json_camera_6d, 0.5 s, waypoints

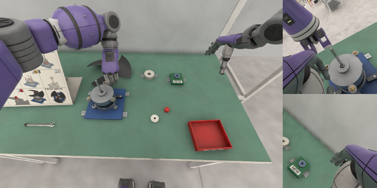R 301 -134 492, 0 57 82, -15 -81 56, 96, tips 15 -12 123, 21 106 124, 4 106 125, -13 107 122. L -139 -66 545, -6 54 84, -10 -84 53, 7, tips 17 -31 106, 18 -63 108, 6 -43 75, -10 -40 66. Base. Head 4 55. Camera 536, 0 -57 -82
{"right": {"position": [0.301, -0.134, 0.492], "rotation": [-0.988, 0.124, -0.088, -0.152, -0.811, 0.564], "gripper": 0.096, "thumb": [0.015, -0.012, 0.123], "index": [0.021, 0.106, 0.124], "middle": [0.004, 0.106, 0.125], "ring": [-0.013, 0.107, 0.122]}, "left": {"position": [-0.139, -0.066, 0.545], "rotation": [-0.993, 0.048, -0.108, -0.099, -0.840, 0.534], "gripper": 0.007, "thumb": [0.017, -0.031, 0.106], "index": [0.018, -0.063, 0.108], "middle": [0.006, -0.043, 0.075], "ring": [-0.010, -0.040, 0.066]}, "base": [0.000, 0.000, 0.000], "head": [0.075, 0.962]}

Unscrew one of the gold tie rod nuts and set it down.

{"right": {"position": [0.301, -0.133, 0.492], "rotation": [-0.988, 0.124, -0.089, -0.152, -0.811, 0.564], "gripper": 0.096, "thumb": [0.015, -0.012, 0.123], "index": [0.021, 0.106, 0.124], "middle": [0.004, 0.106, 0.125], "ring": [-0.013, 0.107, 0.122]}, "left": {"position": [-0.160, -0.077, 0.553], "rotation": [-0.989, -0.144, 0.036, 0.142, -0.843, 0.519], "gripper": 0.008, "thumb": [0.017, -0.030, 0.105], "index": [0.018, -0.063, 0.108], "middle": [0.006, -0.043, 0.075], "ring": [-0.010, -0.040, 0.066]}, "base": [0.000, 0.000, 0.000], "head": [0.076, 0.961]}
